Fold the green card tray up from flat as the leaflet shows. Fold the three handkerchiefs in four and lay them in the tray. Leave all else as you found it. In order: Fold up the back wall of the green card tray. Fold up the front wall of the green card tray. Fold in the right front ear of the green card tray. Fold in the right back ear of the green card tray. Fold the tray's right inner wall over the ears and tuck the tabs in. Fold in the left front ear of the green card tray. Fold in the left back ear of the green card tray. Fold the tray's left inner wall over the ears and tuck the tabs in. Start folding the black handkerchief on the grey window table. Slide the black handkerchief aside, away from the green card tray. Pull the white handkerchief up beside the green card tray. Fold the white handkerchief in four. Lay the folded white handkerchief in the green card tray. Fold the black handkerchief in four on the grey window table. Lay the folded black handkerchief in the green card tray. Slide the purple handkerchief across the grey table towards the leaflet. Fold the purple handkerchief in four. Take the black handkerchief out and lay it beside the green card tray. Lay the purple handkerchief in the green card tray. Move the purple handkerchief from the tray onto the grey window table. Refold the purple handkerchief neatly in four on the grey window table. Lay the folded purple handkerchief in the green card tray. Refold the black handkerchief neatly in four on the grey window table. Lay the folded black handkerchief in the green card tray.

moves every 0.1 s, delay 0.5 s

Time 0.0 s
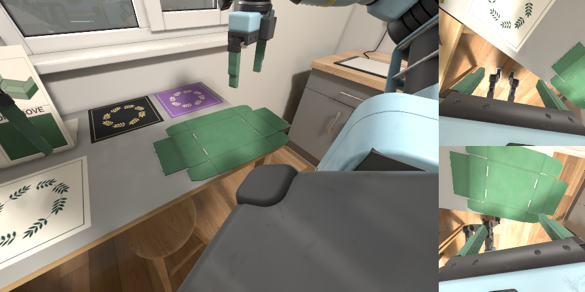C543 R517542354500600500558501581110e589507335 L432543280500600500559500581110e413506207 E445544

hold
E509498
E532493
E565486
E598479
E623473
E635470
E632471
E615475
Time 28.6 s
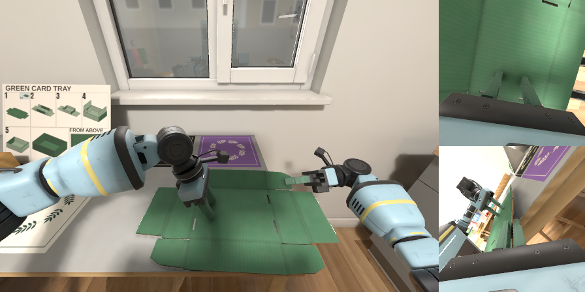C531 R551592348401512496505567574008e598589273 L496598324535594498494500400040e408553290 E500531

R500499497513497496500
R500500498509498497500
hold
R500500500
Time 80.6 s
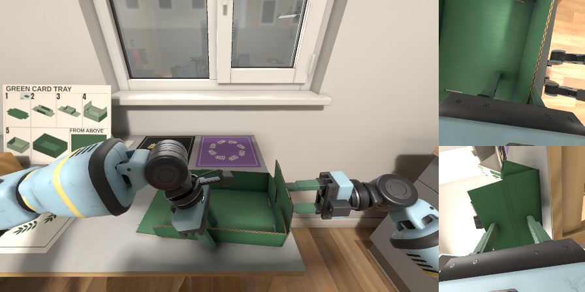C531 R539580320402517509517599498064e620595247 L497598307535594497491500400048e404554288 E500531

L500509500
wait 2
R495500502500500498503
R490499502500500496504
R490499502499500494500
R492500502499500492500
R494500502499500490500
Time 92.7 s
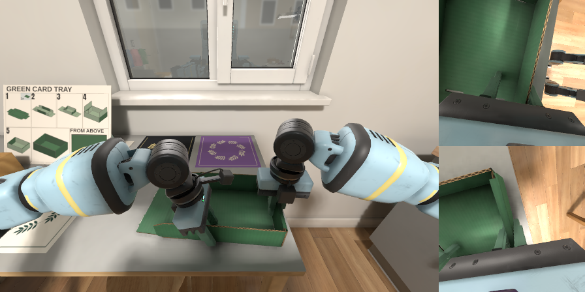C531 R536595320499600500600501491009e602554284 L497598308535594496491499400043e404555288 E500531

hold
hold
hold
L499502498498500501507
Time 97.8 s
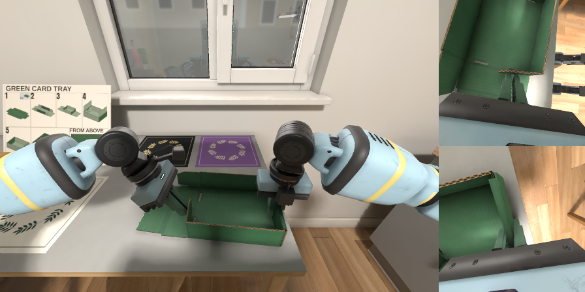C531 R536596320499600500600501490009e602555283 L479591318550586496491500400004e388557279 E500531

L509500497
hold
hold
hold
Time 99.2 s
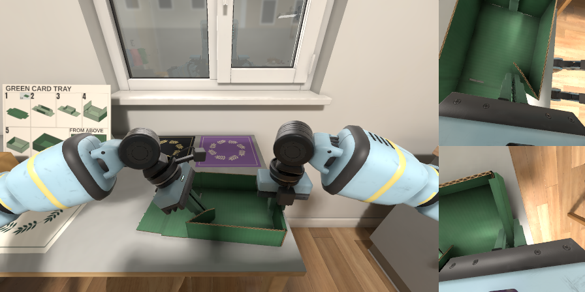C531 R536596320499600500600501490009e602555283 L491591316550586496492501400005e396558283 E500531

L505501496
L504500496
L504500496
L503500496e501496501
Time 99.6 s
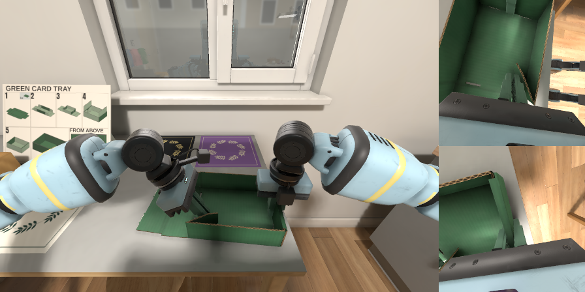C531 R536596320499600500600501490009e602555283 L493591315550586496491501400004e397558284 E500531

L503501496
L503501496
L504501495
hold
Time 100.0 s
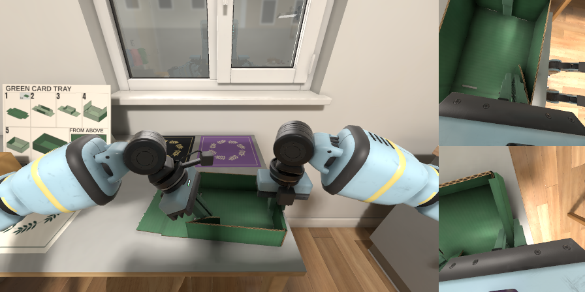C531 R536596320499600500600501490009e602555283 L494591313550586496492501400004e397558284 E500531

hold
hold
hold
hold
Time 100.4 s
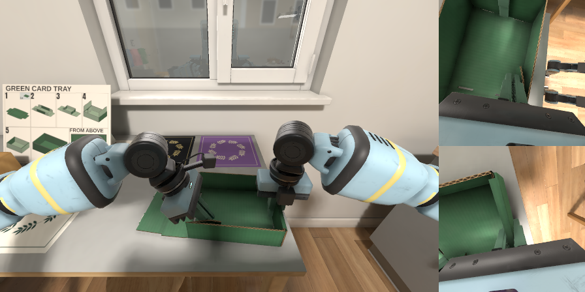C531 R536596320499600500600501490009e602555283 L496591311550586496492501400004e397557284 E500531

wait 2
L497500506
L493500510
L487500514
L482500516
L478501514
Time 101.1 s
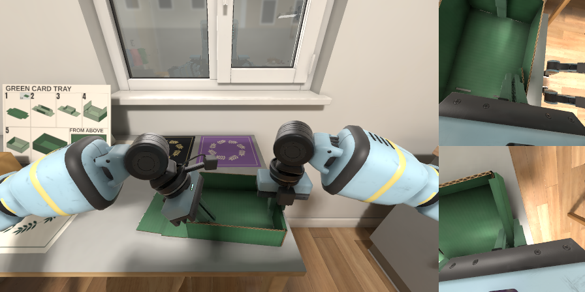C531 R536596320499600500600501490009e602555283 L496591310550586496491501400004e398557285 E500531

L476501510
L474500505
L475500502
L475501503e484496489
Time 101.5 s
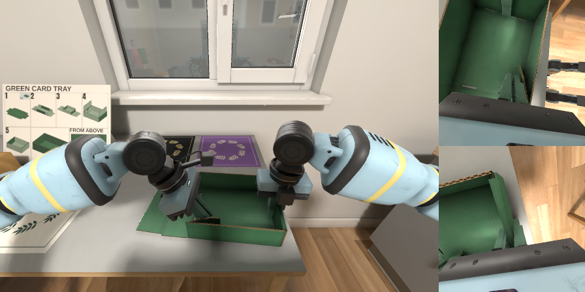C531 R536596320499600500600501490009e602555283 L493591314550586496491501400004e396557284 E500531

L476501506
L477500510
L478501514
L481501518
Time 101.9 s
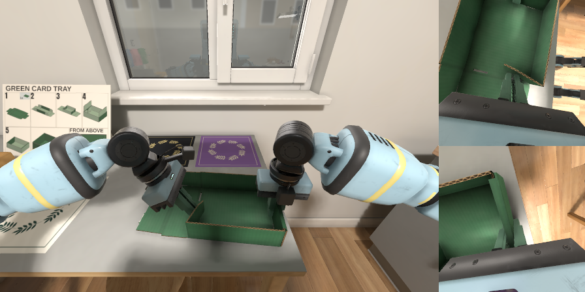C531 R536596320499600500600501490009e602555283 L483591318550586496492501400005e391558280 E500531

L485500521
L488500524
L489500525
L490500525
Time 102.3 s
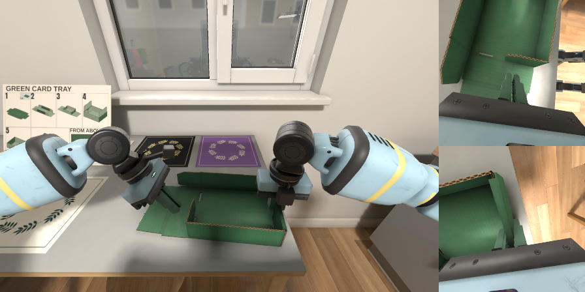C531 R536596320499600500600501490009e602555283 L473591321550586496491501400005e385557276 E500531

L490500525
L491501525
L493500526e514494510
L497500527e517494511
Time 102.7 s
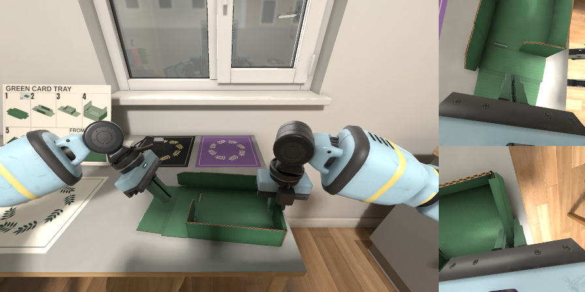C531 R536596320499600501600501490009e602555283 L466591328550586496491500400005e385557277 E500531

L501500527e521495513
L505501525e523496513
L510500523
L516501518
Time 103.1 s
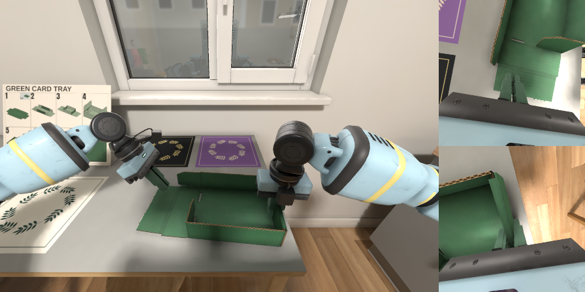C531 R536596320499600501600501490009e602555283 L461592340550586496491500400005e390557280 E500531

L521500512
L524500505
L524501499
L520501497
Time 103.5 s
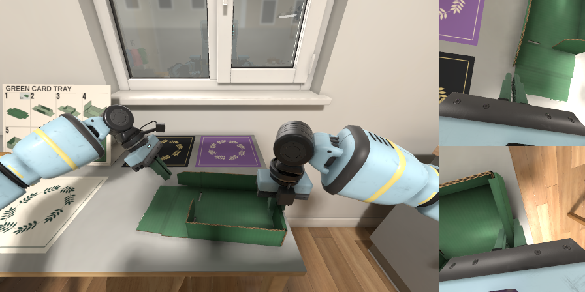C531 R536596320499600501600501490009e602555283 L462591351550586495491500400005e399554286 E500531

L515501497
L507501498
L502501499
hold
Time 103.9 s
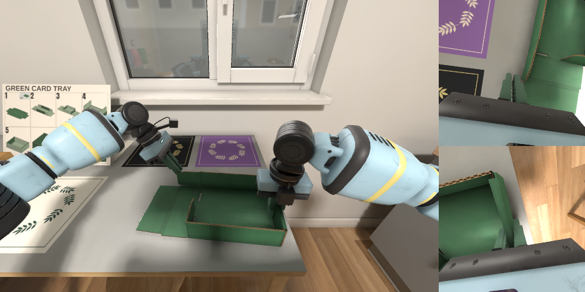C531 R536596320499600501600501490009e602555283 L470591356550586495491500400005e409553290 E500531

L500500501
L499500500
L497500497500501500500
L494501492
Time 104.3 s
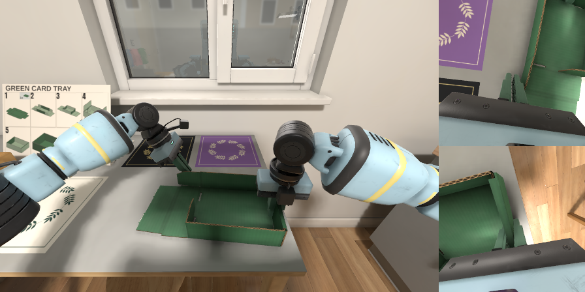C531 R536596320499600501600501490009e602555283 L476591355550586496491500400005e411554291 E500531

L494501489500501500500
L495500487e484499494
L497500486
L498500486
L499501485
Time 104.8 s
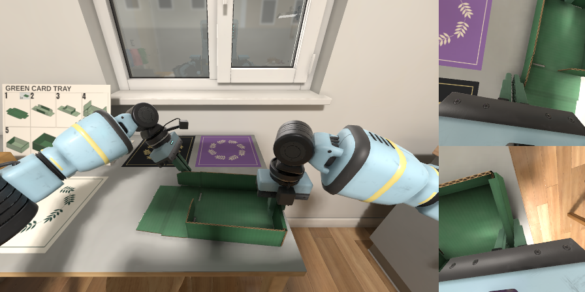C531 R536596320499600501600501490009e602555283 L476591354550586496491500400005e410554290 E500531

L501501485
L503501485
L506500486
L507500487
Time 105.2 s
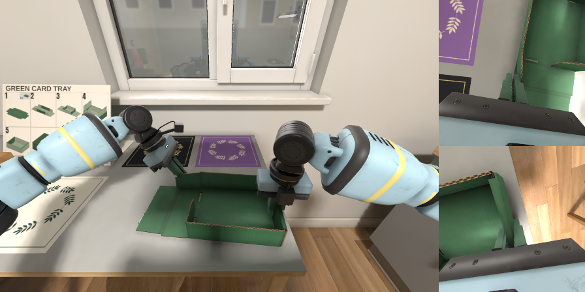C531 R536596320499600501600501491009e602555283 L474591349550586496490501400004e403554288 E500531

L508500487
L510501488
L511501490
L512500491
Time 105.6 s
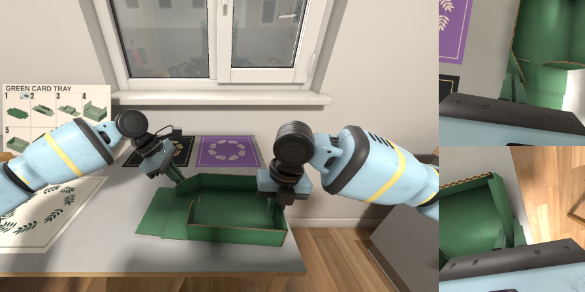C531 R536596320499600500600501491009e602555283 L474591342550586496490501400004e398556285 E500531

L514500492
L515501495e505496503
L515501496e507496504
L515500498
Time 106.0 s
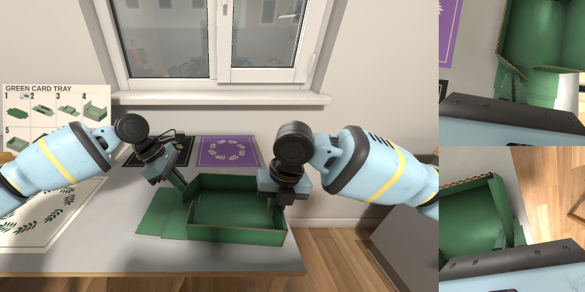C531 R536596320499600500600501491009e602555283 L477591336550587496490501400004e397556284 E500531

L516500499
L515500501
L515500503
L509501503
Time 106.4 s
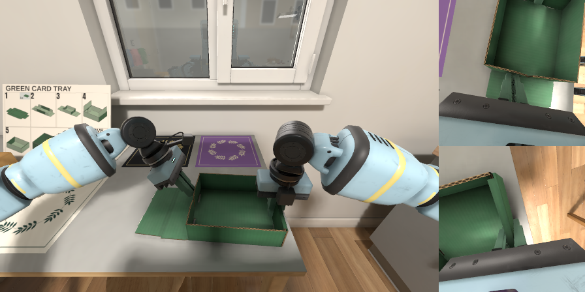C531 R536596320499600500600501491009e602555283 L483591333550586496490501400005e398556285 E500531

hold
hold
L500500501
L502500501
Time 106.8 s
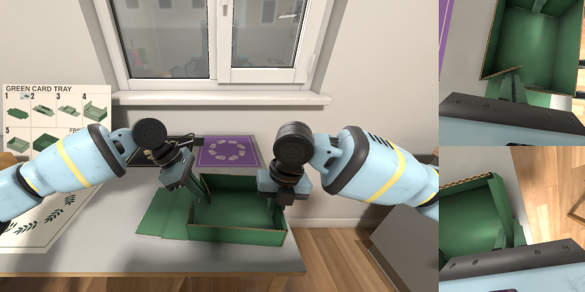C531 R536596320499600500600501491009e602555283 L489591332550586495490501400005e402556287 E500531

L505500502
L506500503
L506501503
L506501503
L505501503
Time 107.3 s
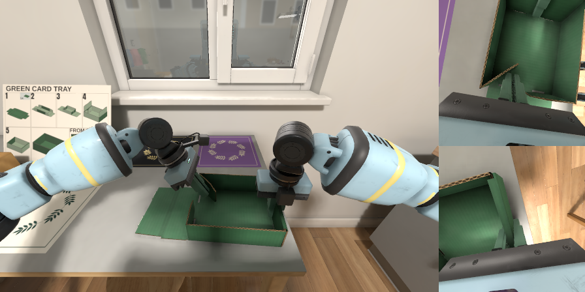C531 R536596320499600500600501491009e602555283 L492591333550586495490501401004e404556288 E500531

L505500504
L505500504
L505500504
L505501504
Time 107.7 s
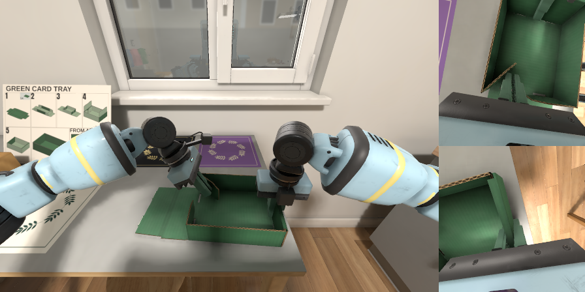C531 R536596320499600500600501491009e602555283 L493591333550586495490501401004e406556289 E500531

L505501505
L504501505
L504500505
L504500505
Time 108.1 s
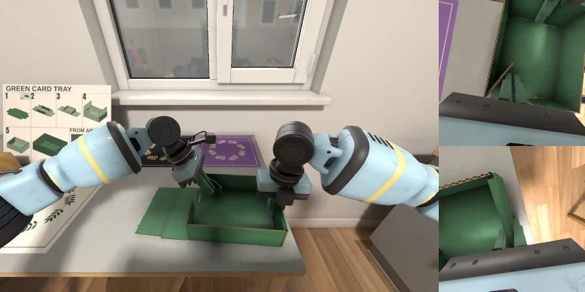C531 R536596320499600500600501491009e602555283 L496591335550586495490500401004e409556289 E500531

L504501505
L504501504
L502501503
hold
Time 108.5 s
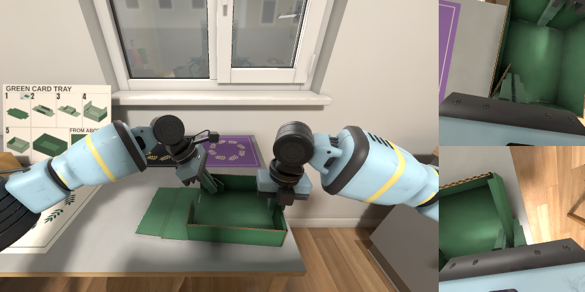C531 R536596320499600500600501491009e602555283 L498591336550586495490500401004e411556290 E500531

hold
L496500497
L491500492
L484500488
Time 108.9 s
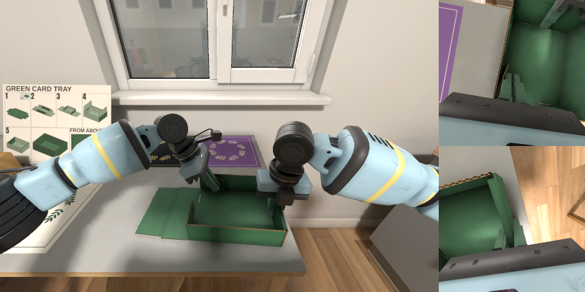C531 R536596320499600500600501491009e602555283 L499591338550586495490500401004e414556291 E500531

L479501486e476499492
L476500490
L474500495
L473500500
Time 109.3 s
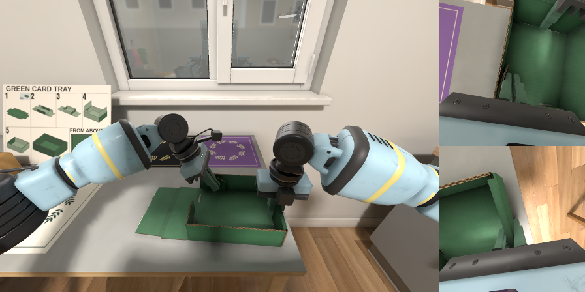C531 R535596320499600500600501491009e602555283 L499591338550586495490501401004e413556291 E500531

L473500503
L473500502
L473501500
L475500497499499500500
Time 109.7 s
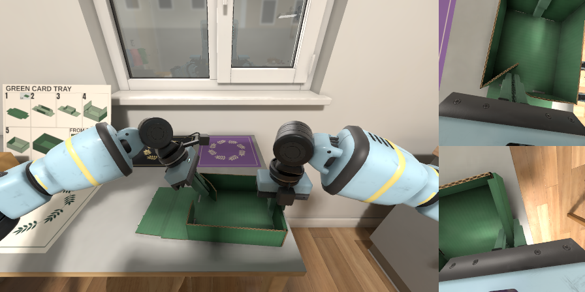C531 R536596320499600500600501491009e602555283 L490591333550586496490501400004e403556287 E500531

L477499496498497500500e483498489
L481499497495493499500e486496491
L485500499492489499500
L488500499491488498500
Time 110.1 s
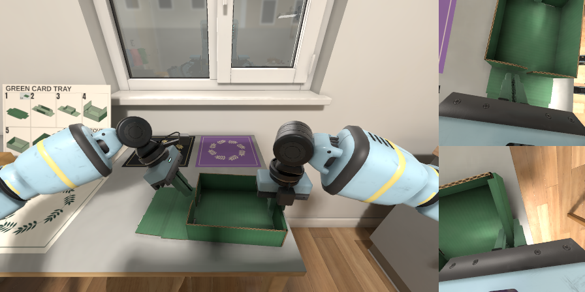C531 R536596320499600500600501491009e602555283 L480591333550586496490501401005e395557283 E500531

L489500499491487498500
L489499499491487498500
L488499499491487498500
L488500499491487498500
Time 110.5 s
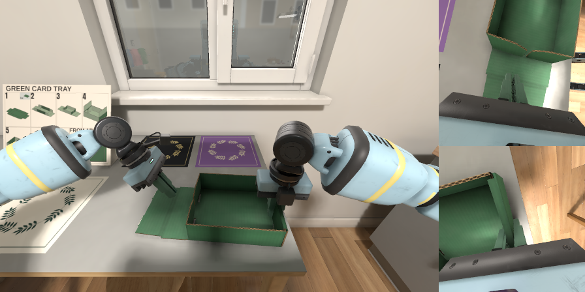C531 R536596320499600500600501491009e602555283 L469591332550586496493499400005e388556279 E500531

L488500499491487498500
L489500499491488498500
L489500499491488498500
L489500499491487498500
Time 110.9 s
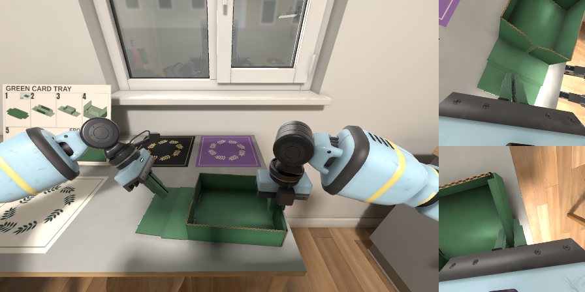C531 R536596320499600500600501491009e602555283 L463590331554584494514484402005e384557276 E500531

L488499499491487499500
L489500499491487499500
L491500500491488498500e493497493
L493502500490488498500
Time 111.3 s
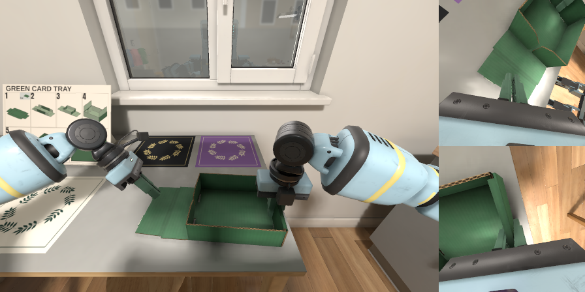C531 R536596320499600500600501491009e602555283 L458590330557582494530472409005e380557273 E500531

L494502500490489499500
L494503500489489499500
L494503500489488498500
L494503500490488498500
